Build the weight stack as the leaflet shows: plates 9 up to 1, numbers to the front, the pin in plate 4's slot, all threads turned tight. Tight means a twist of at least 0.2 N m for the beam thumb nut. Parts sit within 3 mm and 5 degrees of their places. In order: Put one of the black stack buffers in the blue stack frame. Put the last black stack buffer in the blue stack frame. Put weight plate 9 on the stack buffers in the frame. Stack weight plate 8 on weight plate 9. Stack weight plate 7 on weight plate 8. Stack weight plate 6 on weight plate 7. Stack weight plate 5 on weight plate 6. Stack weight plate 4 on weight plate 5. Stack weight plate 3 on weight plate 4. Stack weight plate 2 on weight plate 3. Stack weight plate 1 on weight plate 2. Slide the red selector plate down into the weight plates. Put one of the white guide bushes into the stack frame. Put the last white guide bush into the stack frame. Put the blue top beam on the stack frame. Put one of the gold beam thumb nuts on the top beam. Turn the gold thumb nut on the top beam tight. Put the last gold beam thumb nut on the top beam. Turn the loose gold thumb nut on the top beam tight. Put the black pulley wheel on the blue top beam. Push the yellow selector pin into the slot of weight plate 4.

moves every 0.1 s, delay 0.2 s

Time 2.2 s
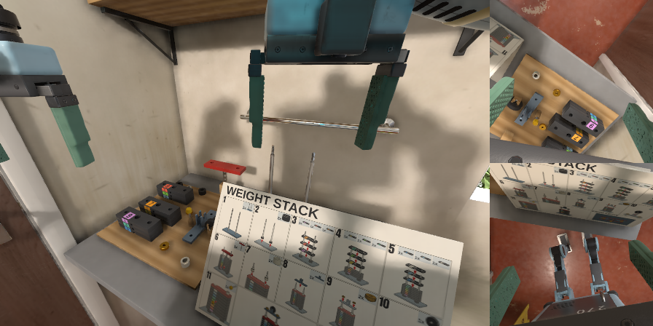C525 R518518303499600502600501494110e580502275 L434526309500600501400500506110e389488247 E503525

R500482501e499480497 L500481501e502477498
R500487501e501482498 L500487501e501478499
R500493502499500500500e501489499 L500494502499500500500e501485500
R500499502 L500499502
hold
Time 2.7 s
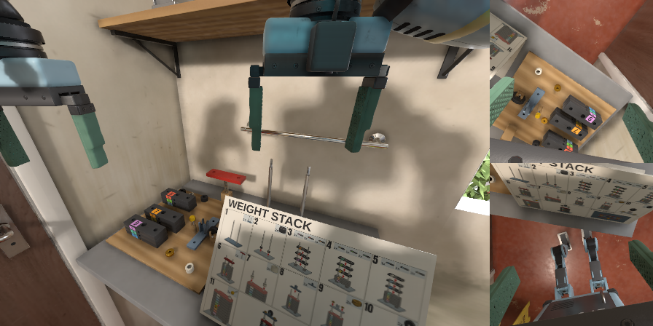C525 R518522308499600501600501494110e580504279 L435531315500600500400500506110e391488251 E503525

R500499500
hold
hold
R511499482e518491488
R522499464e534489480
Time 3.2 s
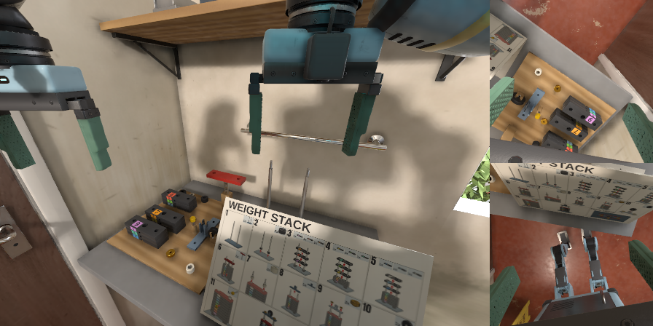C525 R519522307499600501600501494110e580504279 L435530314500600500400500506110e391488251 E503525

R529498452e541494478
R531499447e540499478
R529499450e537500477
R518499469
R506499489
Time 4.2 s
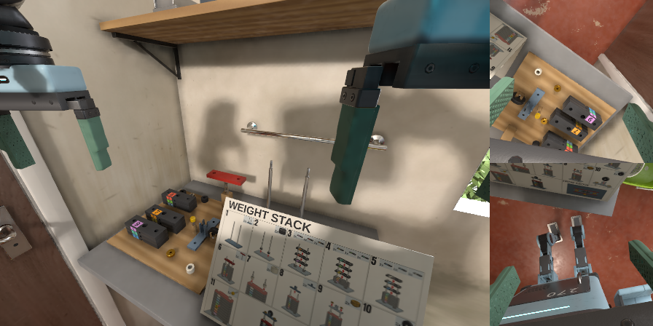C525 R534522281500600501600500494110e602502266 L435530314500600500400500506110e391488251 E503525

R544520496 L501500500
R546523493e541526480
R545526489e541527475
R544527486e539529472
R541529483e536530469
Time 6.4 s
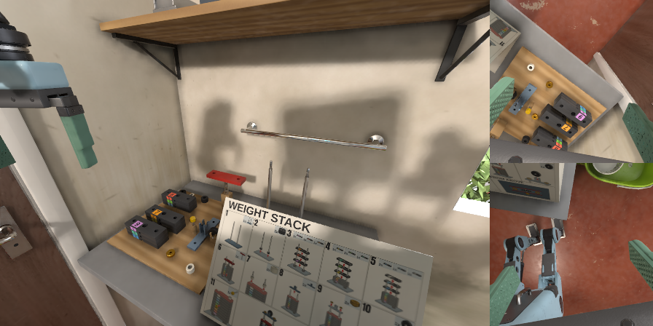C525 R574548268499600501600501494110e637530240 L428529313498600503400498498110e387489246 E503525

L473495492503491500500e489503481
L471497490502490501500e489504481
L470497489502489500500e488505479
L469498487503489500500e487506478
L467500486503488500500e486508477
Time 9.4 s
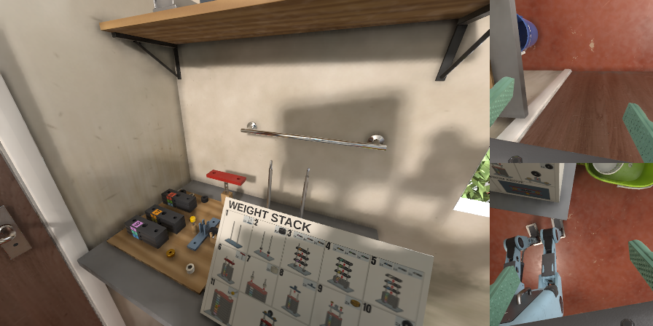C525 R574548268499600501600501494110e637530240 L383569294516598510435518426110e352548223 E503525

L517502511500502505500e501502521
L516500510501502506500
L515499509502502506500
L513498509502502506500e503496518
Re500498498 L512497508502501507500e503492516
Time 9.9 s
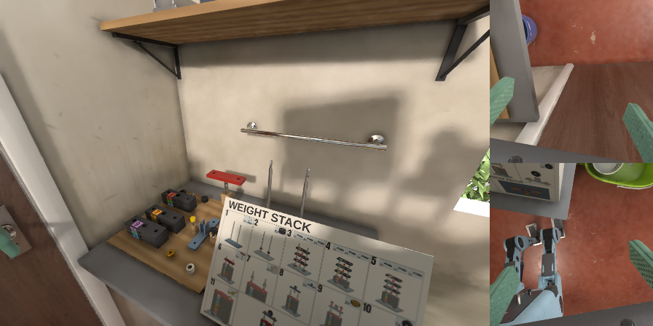C525 R574548268499600501600501494110e637530240 L392571299507599511431513429110e353549234 E503525

Re499499499 L511496507502501507500e503490514
L509495506502501507500e505491513
L508494505502501507500e505490512
L507494505503500506500e504490510
L506494504503500506500e503490507
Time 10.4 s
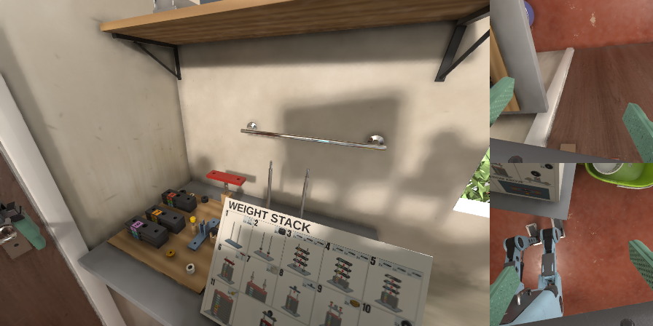C525 R574548268499600501600501494110e637529240 L398569303495599515428507431110e355544243 E503525

L505495504502500506500e503490507
L504495503502500506500e503490506
L503495502502500505500e503492505
L502494502502500504500e502492503
L501496502502500504500e502493503
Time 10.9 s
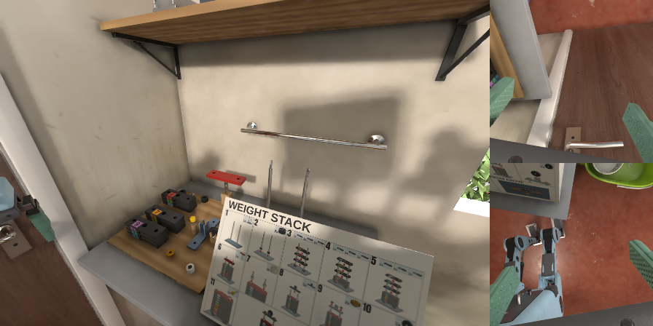C525 R574548268499600501600501494110e637529240 L401565305484597520427502432110e357538246 E503525

L501497502502500503500e502494502
L501497501501499502500
L501498500501499502500
L501498500
hold
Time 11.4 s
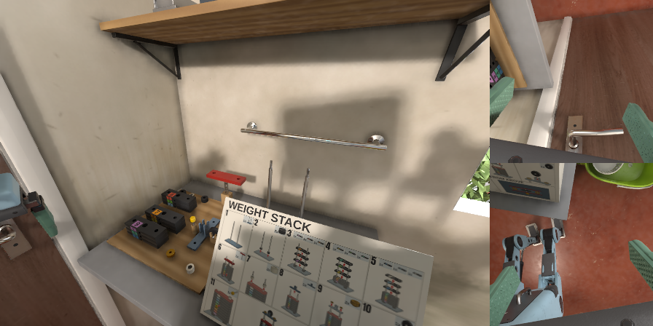C525 R574548268499600501600501494110e637529240 L402564306478595522428500431110e358536247 E503525

hold
hold
B501501498
B504503490
B508505477
R499500502 L499501502 B513508464
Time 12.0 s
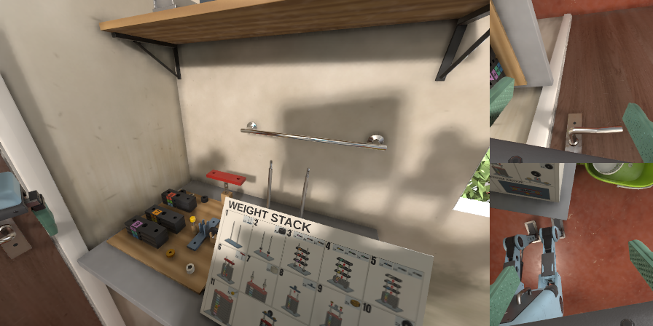C525 R574548268499600501600501494110e637529239 L402563306478595522428500431110e358536249 E503525

B517511453
B521513443
B524515435
B526516429
B527517426
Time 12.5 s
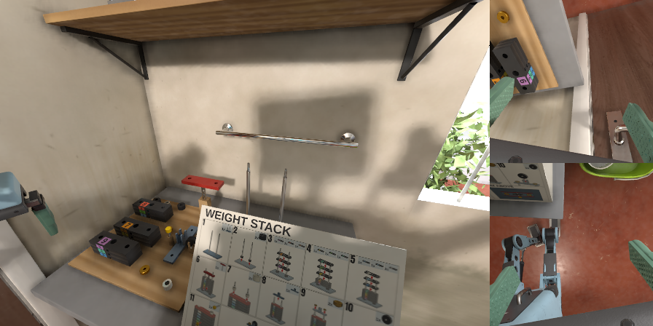C525 R574548268499600501600501494110e637529240 L402564306478595522428500431110e358536248 E503525

B528517423
B529517424
B528516426
B525515432
B522514439
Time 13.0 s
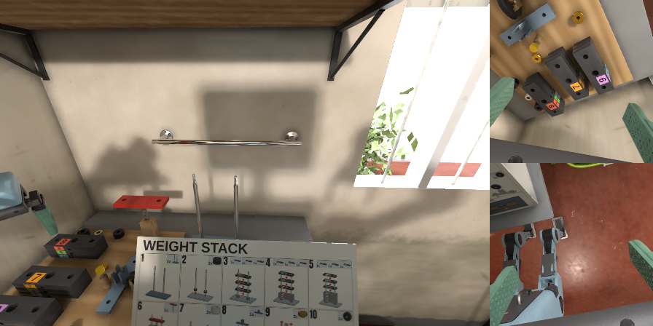C525 R574548268499600501600501494110e637529238 L402564306478595522428500431110e358536253 E503525

B519512447
B515510457
B511507469
B507504482
hold
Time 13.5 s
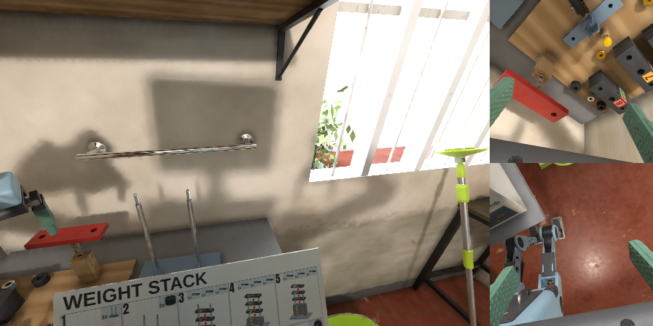C525 R574548268499600501600501494110e637529239 L402564306478595522428499431110e358536249 E503525

hold
hold
hold
hold
hold
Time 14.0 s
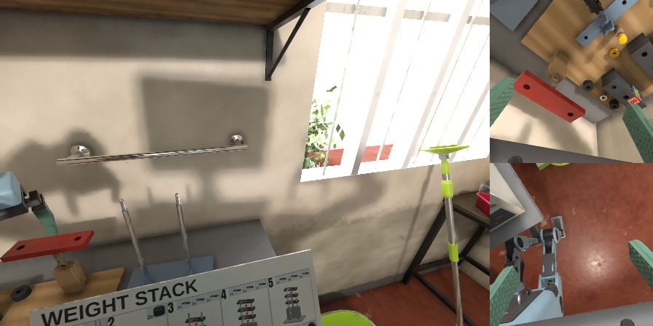C525 R574548268499600501600501494110e637529240 L402564306478595522428500431110e358536248 E503525

E512512
E538536
E568565
E587582
E583578
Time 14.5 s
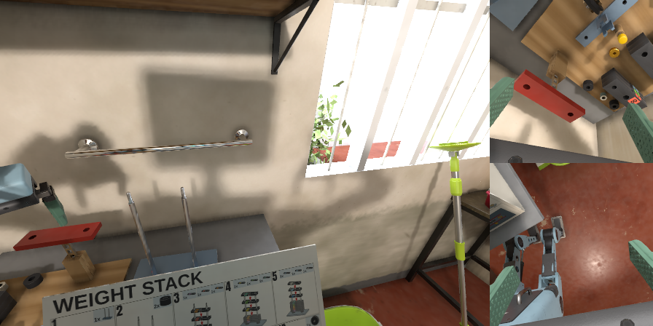C529 R577546262499600501599501486110e637528229 L409562315480595524422500437110e360534260 E507529

E557554
hold
hold
hold
hold
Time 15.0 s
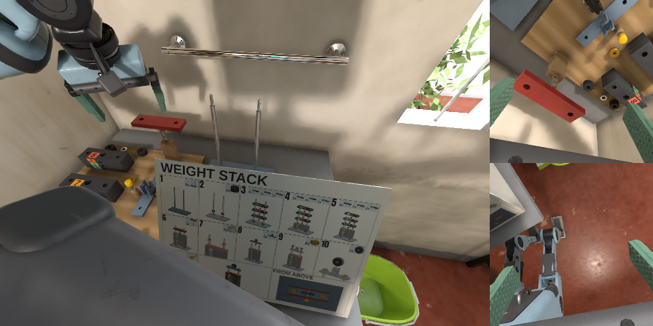C547 R584540237500600501589501454110e630521186 L442555342489595529406500466110e378528307 E527548

hold
hold
L487506511499503502460
L473512523498507505460
L461515530495515510460
L455515532491522514463
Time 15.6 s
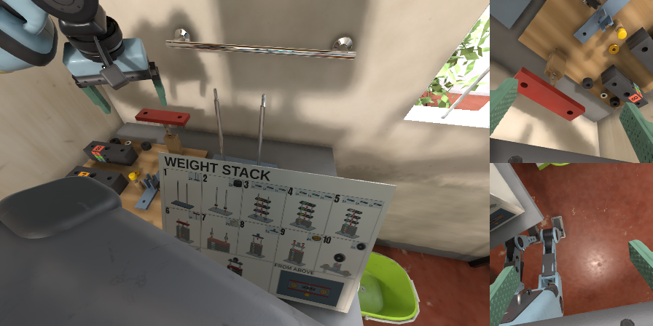C548 R584540237500600501588501453110e629521185 L435559349486595528404494474081e376531306 E527548

L454515532488526517500
L454515531487528518500
L456514529486529518500
L458513528484529518500e505497504
L459513528482529517500
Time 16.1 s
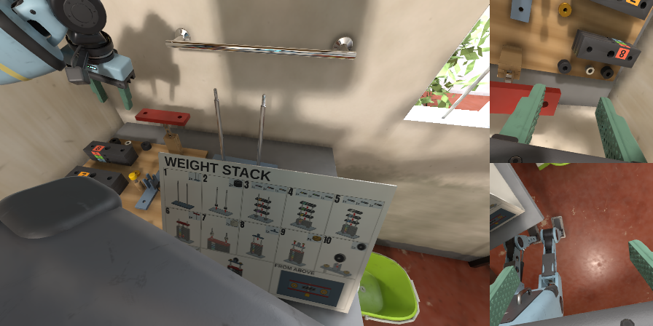C548 R584540237500600501588501453110e629521185 L411567366468593517411465528052e374535305 E527548

L460512528481528515500
L460513527480528514500
L460514527479528514500
L460520527477527513500
L461526526476526512500e520497518
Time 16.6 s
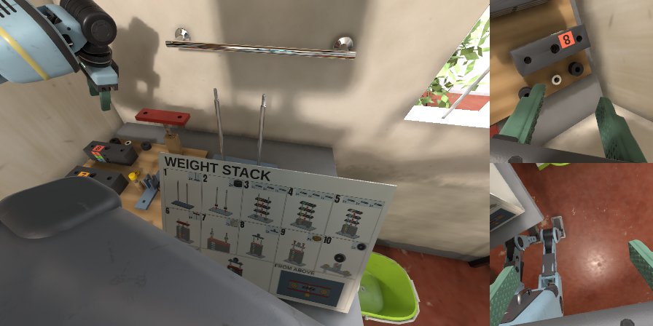C548 R584540237500600501588501453110e629521185 L389575381449586504450467580052e380533310 E527548

L465535524476524510500
L470541521478522509500
L478549517483516507500
L485552512489511504500
L492546507
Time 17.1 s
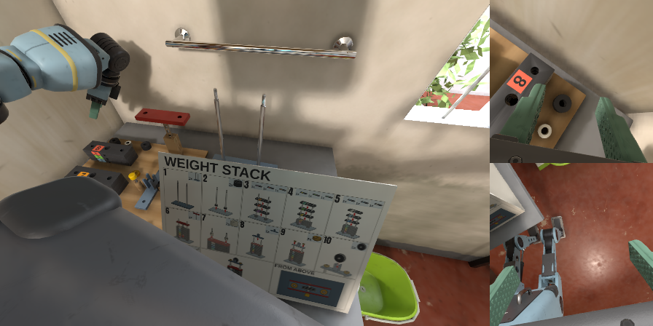C548 R584540237500600501588501453110e629521185 L373593391436577494485496599052e392537320 E527548

L497535503499502500500
L501519501
hold
hold
L500500500
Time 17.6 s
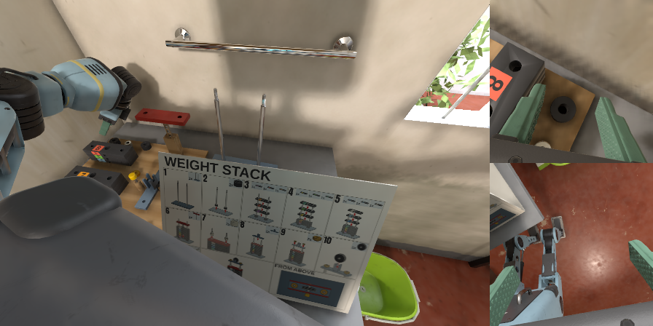C548 R584540237500600501588501453110e629521185 L371609392435576493490500599052e396543324 E527548

L499503500
L497517499
L496531498500499500500
L497536498
L499532500
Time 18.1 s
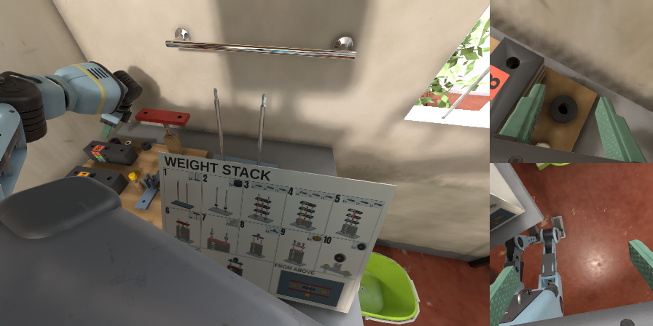C548 R584540237500600501588501453110e629521185 L370615392435576493489500599052e397547324 E527548

L499519500
hold
L500500500
hold
L500501500500500500460
L500501500500500500460
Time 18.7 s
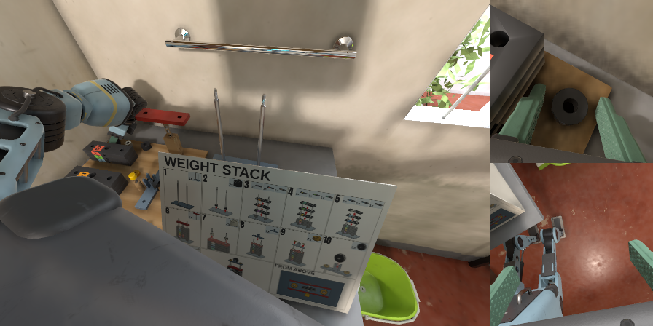C548 R584540237500600501588501453110e629521185 L369624392435576493489500599052e400552325 E527548

L500500500500499500460
hold
hold
L500500500500501500461
hold
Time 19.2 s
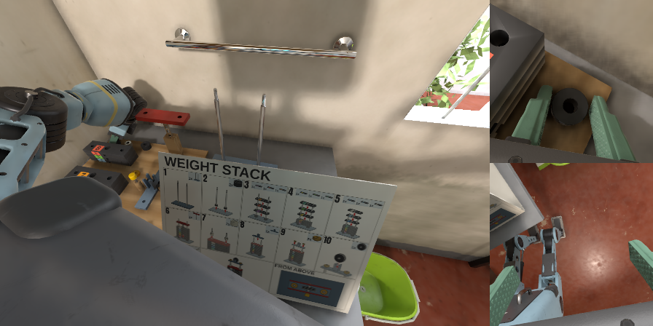C548 R584540237500600501588501453110e629521185 L369624392435576492488500599032e401552325 E527548

hold
L500498500
L500485500
L501471499
L506462497499502498500
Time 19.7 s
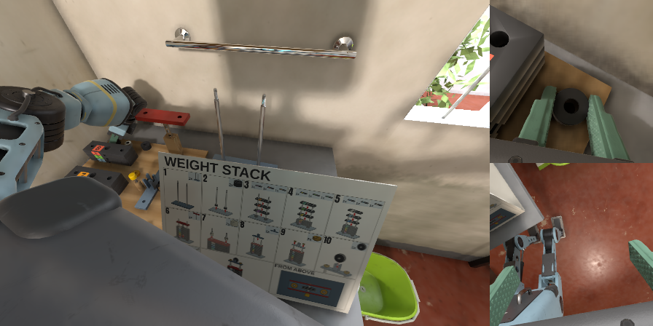C548 R584540237500600501588501453110e629521185 L369622391435576493489500599032e399550325 E527548

L513459494497506496500
L524456491493514492500
L533455489490522488500e475477480
L539457487489528485500
L542460486490531484500
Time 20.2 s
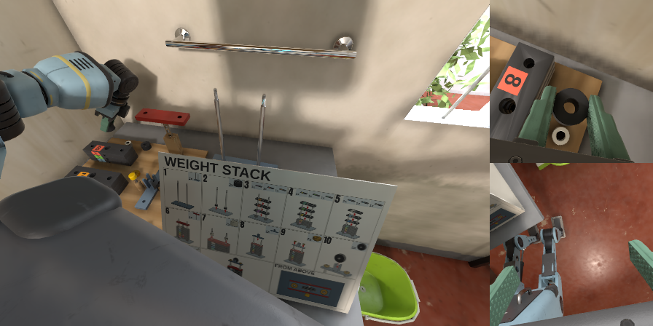C548 R584540237500600501588501453110e629521185 L382597388446584500516510598032e387539317 E527548

L542463486491533485500
L541464487493535485500
L540466487495536486500
L540466487497537487500
L540467488499537488500
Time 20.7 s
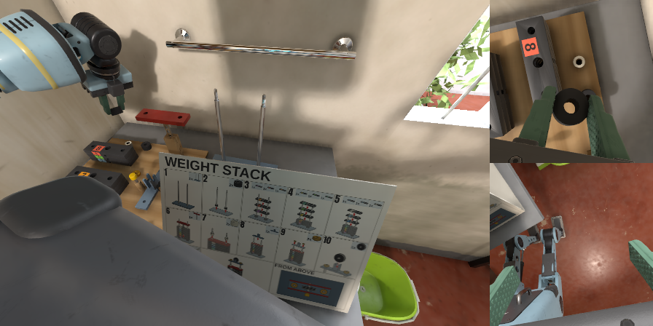C548 R584540237500600501588501453110e629521185 L401579381472595513569510572032e378536308 E527548

L540468488501537489500
L540468488503537490500
L541469487506537491500
L544470486508537492500
L546473485510536492500e498495495
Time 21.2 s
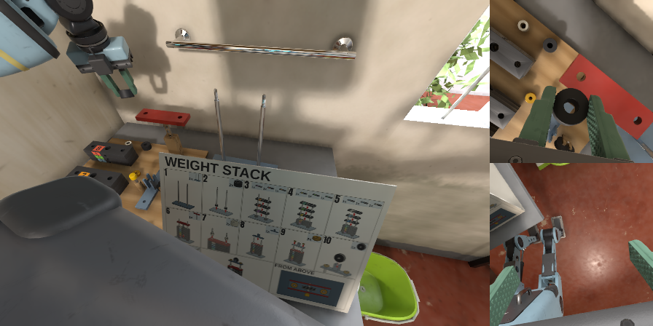C548 R584540237500600501588501453110e629521185 L425560373507596528600491504032e374535305 E527548

L549476483513536493500e498497497
L552479482515535494500
L556485480516533495500
L559490479517531495500
L560495478517527495500
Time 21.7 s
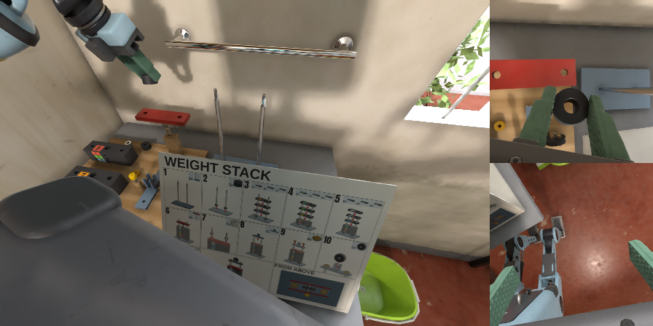C548 R584540237500600501588501453110e629521185 L450548364536586536583489445032e374534304 E527548

L558498479515523496500
L547501482509514498500
L534503487
L518502493
hold
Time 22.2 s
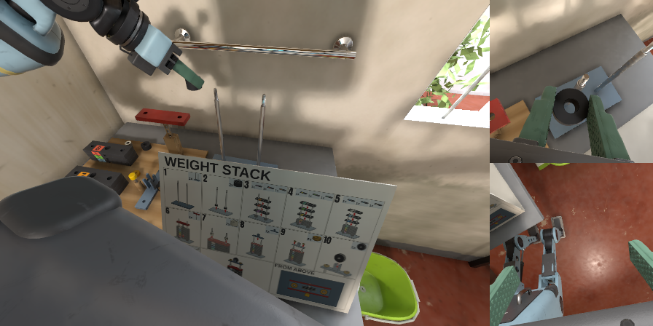C548 R584540237500600501588501453110e629521185 L478547353552576539560500420032e379531309 E527548

L500500500
hold
L501501502
L509501507501500500500e505494504
L515501513
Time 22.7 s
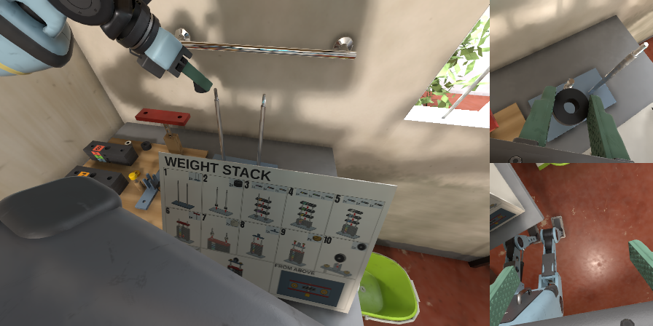C548 R584540237500600501588501453110e629521185 L478547353552576539560500420032e380531310 E527548

L515501513
L510503509
L505508504
L501514501
L500518500
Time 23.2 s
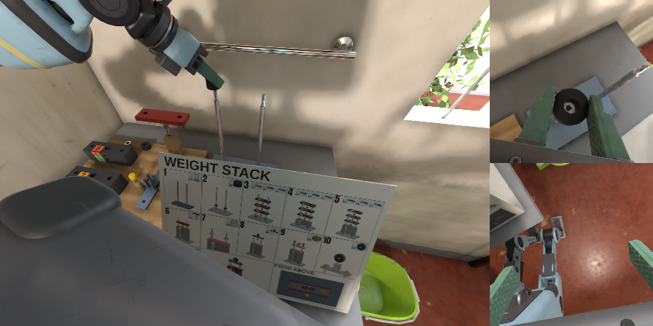C548 R584540237500600501588501453110e629521185 L484549358552576539560500420032e385528314 E527548

L500519500
L500519500
L499522500
L500534500
L500547500e496512498
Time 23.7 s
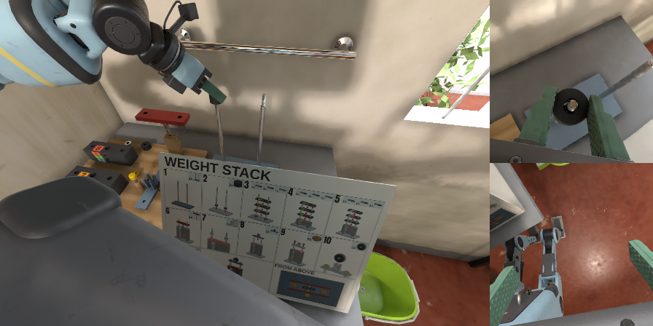C548 R584540237500600501588501453110e629521185 L484560358552575540560500420032e384532314 E527548

L500554500e497513498
L500556500e498514500
L500558500e500514502
L500557500500500499500
L500557499
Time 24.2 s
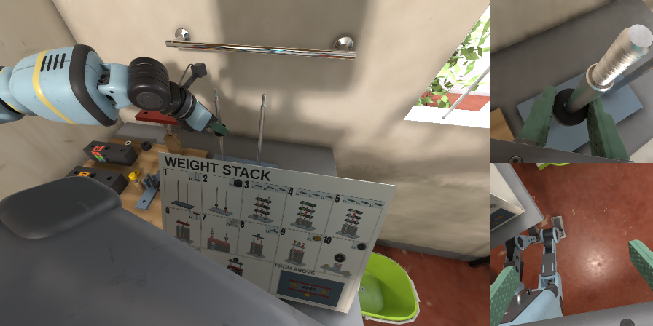C548 R584540237500600501588501453110e629521185 L484588359552576540560501420031e383539314 E527548

L500556500
L500555500
L500551500
L499536500
L499519499
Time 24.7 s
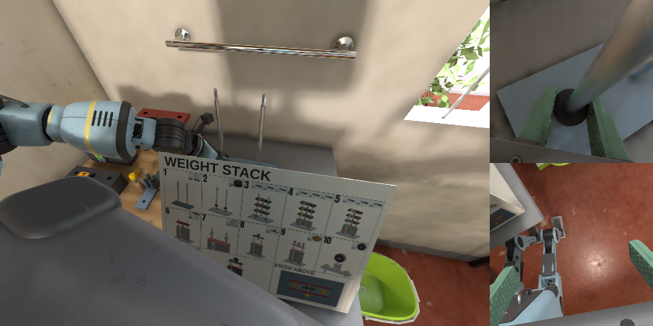C548 R584540237500600501588501453110e629521185 L484619358553575540560500420031e387549317 E527548

L500508499
hold
hold
hold
L500504500499500501521
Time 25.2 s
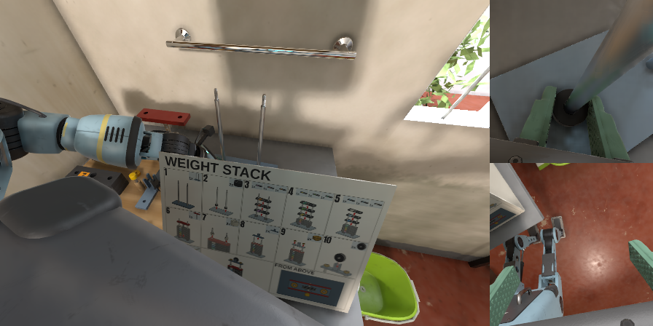C548 R584540237500600501588501453110e629521185 L484623359553575540560500420031e388551318 E527548

hold
hold
L500499501
L499497499
L494491496
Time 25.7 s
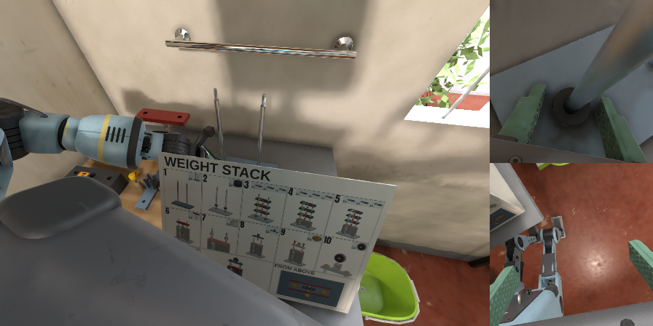C548 R584540237500600501588501453110e629521185 L484624358553575539560500420052e388551318 E527548

L489484492
L486481489
L485481487
L482483478
L475484472
